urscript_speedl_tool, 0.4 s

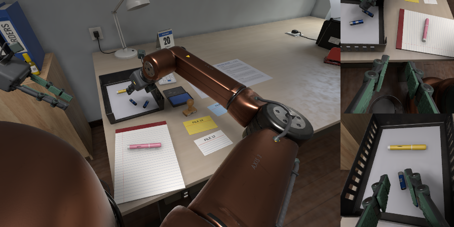R -168 409 621, -48 68 55, 75 0 66, 32. L -373 340 461, 68 73 8, 11 0 -99, 35. Camera 517, -2 67 75, 100 3 0

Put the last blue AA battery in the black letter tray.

speedl(in_tool([0.007, 0.001, -0.048, 0.00, 0.00, 0.00]), a=5) # right
rq_move(196) # right
speedl(in_tool([0.000, 0.000, 0.000, 0.00, 0.00, 0.00]), a=5) # left
rq_move(191) # left
